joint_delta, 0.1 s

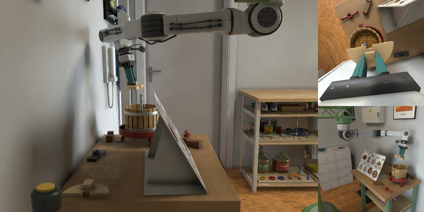R joints -2 87 90 58 -96 -97 -47, 818 -302 299, -21 3 -98, 16 99 0, 27. Torso joints 476. Base. Camera 671 1057 410, 2 -99 -17, -100 -1 -1

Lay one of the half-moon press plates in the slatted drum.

R514488494487504518431473 B500500500
